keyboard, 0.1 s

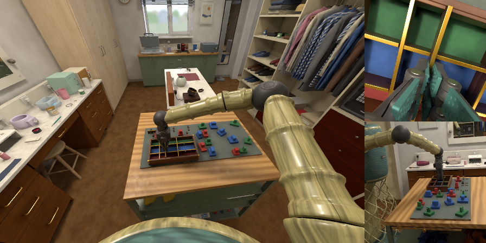R -110 649 533, 0 100 1, 99 0 13, 4. Base. Camera 719, 0 64 77, 100 0 0

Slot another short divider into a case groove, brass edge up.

> f3 x4
